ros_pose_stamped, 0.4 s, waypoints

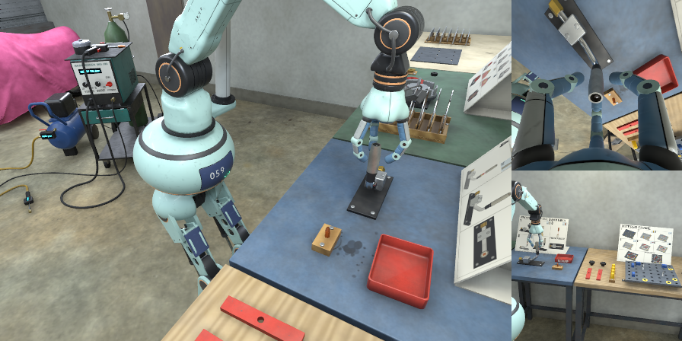R 521 56 153, 0 -1 -100, 50 -87 1, 44, tips 0 -30 147, 26 15 147, -26 15 146. Base. Camera 701 -571 518, -54 64 -55, 78 62 -4
pose: {position: {x: 0.5207, y: 0.0558, z: 0.1534}, orientation: {x: 0.966, y: 0.259, z: -0.002, w: 0.004}}
gripper: {position: 0.0439}
thumb: {thumb_x: 0.0000, thumb_y: -0.0301, thumb_z: 0.1467}
index: {index_x: 0.0258, index_y: 0.0149, index_z: 0.1467}
middle: {middle_x: -0.0260, middle_y: 0.0150, middle_z: 0.1464}
base: {forward: 0.0000, left: 0.0000, turn_left: 0.000}

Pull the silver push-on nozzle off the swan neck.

pose: {position: {x: 0.5203, y: 0.0559, z: 0.1519}, orientation: {x: 0.966, y: 0.259, z: -0.002, w: 0.004}}
gripper: {position: 0.0420}
thumb: {thumb_x: 0.0000, thumb_y: -0.0276, thumb_z: 0.1467}
index: {index_x: 0.0233, index_y: 0.0135, index_z: 0.1467}
middle: {middle_x: -0.0240, middle_y: 0.0141, middle_z: 0.1463}
base: {forward: -0.0001, left: 0.0000, turn_left: 0.000}
